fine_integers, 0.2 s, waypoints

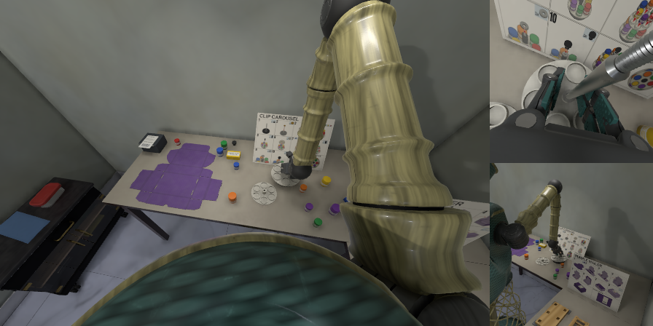R 638 -353 75, 63 -14 -77, -23 -97 -1, 34. Base. Camera 126 -16 780, 64 -13 -76, -19 -98 0
63788,-35322,7525,28702,-3329,10437,3423,0,0,0

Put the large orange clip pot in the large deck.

63396,-35245,7725,28710,-3259,10551,3425,3,0,3
